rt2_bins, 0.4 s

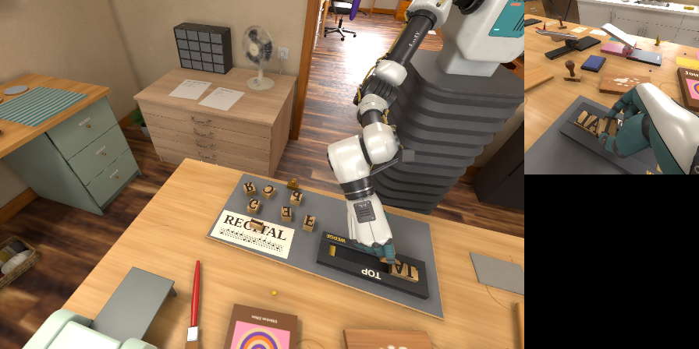R 607 -311 79, 5 55 -83, 100 -3 4, 17, tips 15 25 124, 15 69 125, 7 45 63, -10 42 56, -22 42 51. Base. Camera 908 -552 559, -70 -9 -70, -15 99 2

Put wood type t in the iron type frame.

0 134 128 119 145 132 107 251 128 128 128 128 128 128 128 128 128 128 128 128 128 128 128 128 128 128
